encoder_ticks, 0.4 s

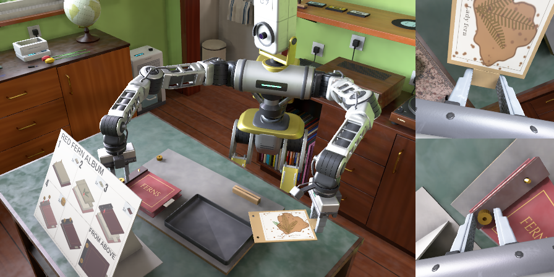R joints 102 45 -113 50 -75 85 146, 559 -422 903, 0 0 -100, -60 80 0, 30. L joints 107 18 -124 46 -58 82 -50, 603 211 926, 0 0 -100, -95 -33 0, 39. Torso joints 340. Base. Camera 1417 113 1718, -80 -22 -56, -27 96 1
3207,2555,768,2617,1200,3014,3708,30,3261,2251,637,2569,1384,2979,1478,39,340,0,0,2048

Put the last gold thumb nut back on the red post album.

3243,2615,790,2729,1169,3040,3386,30,3262,2252,637,2571,1384,2978,1479,30,340,0,0,2048
